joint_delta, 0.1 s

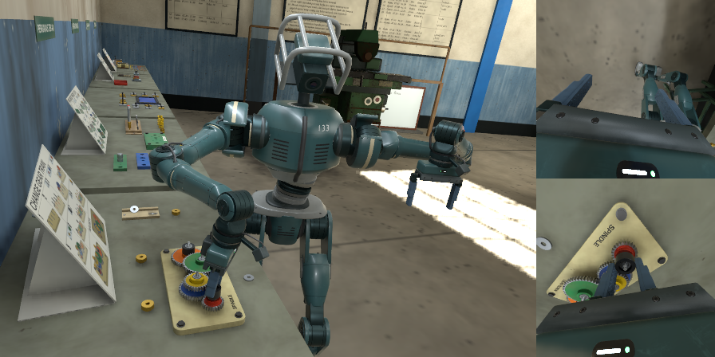R joints 81 30 -82 74 -105 99 -35, 550 -213 73, -3 -17 -98, 98 -21 0, 33. L joints 148 95 -122 132 -76 112 -139, 272 373 208, -1 0 -100, 0 -100 0, 110. Torso joints 403. Base. Camera 1277 -156 607, -94 5 -34, 2 99 10

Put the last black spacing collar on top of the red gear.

R496500498499497494500488 B500500500
